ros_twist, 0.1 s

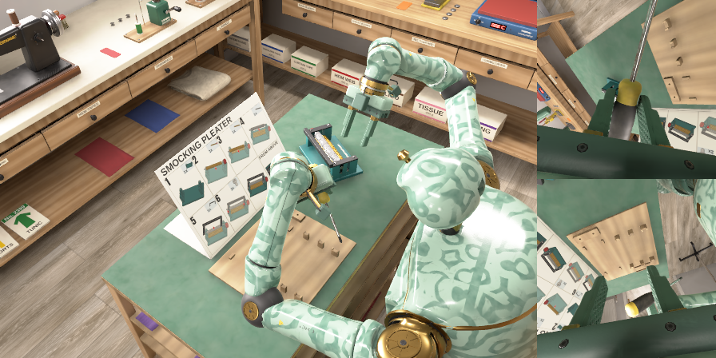R 392 -240 304, 8 47 -88, -96 27 5, 50. L 402 -62 259, -10 -60 -79, 72 51 -47, 28. Base. Camera 107 659 1097, 37 -60 -71, -87 -49 -4

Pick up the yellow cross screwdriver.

right_twist: {linear: {x: -0.018, y: 0.075, z: 0.082}, angular: {x: 0.05, y: -1.03, z: 1.73}}
right_gripper: {position: 0.050}
left_twist: {linear: {x: -0.037, y: -0.103, z: 0.094}, angular: {x: -0.54, y: -1.29, z: -1.50}}
left_gripper: {position: 0.000}
cmd_vel: {linear: {x: 0.000, y: 0.000}, angular: {z: 0.00}}
